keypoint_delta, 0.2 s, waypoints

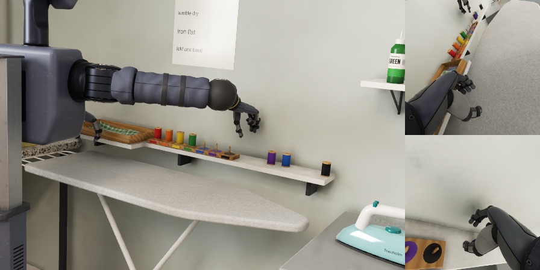R 190 322 1787, 22 96 15, 78 -27 57, 44, tips 15 17 125, 24 76 125, 7 76 126, -10 40 66, -21 39 60. L -439 421 1912, 9 100 2, -99 9 -13, 45, tips 15 -17 124, 21 -77 125, 4 -76 126, -13 -78 122, -28 -79 109. Base. Camera 1403, 1 19 98, 100 -7 0

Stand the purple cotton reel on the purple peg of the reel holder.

R526500486505500504499501498t501500500i500499500m500500500r500500500l501501500 L500500500496500499505500501t500500500i500500500m500500500r500500500l500500500 B500500500
